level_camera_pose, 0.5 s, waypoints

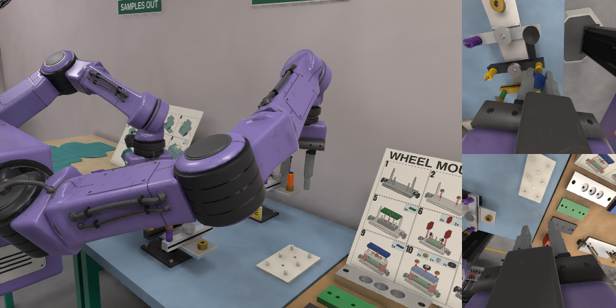R 140 245 690, 0 100 0, 98 0 -20, 34. L -169 338 753, 0 100 0, -88 0 -47, 21. Base. Camera 477, 1 27 96, 100 -4 0
R535561422500600500598500480034 L458585438500600500412500453021 B500500500

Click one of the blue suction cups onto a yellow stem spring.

L458586438500600500412500453000
